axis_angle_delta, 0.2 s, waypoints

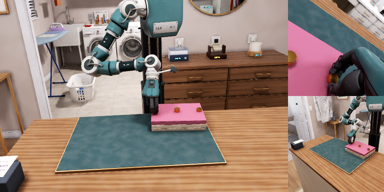R 364 -134 960, 1 1 -100, 91 -41 0, 16, tips 14 31 124, 24 61 125, 6 61 125, -10 43 56, -22 42 51. Base. Camera 1406 -462 1495, -89 24 -39, 27 96 -4

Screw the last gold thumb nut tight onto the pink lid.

position: -0.1 0.1 0.1; rotation: -0.03 0.06 -1.00 11.0; gripper: 0.1; thumb: 0.5 1.9 -0.6; index: -0.2 -1.1 -0.4; middle: -0.1 -0.8 -0.4; ring: 0.0 0.0 0.0; little: 0.0 0.0 0.0
base: 0.0 0.0 0.0
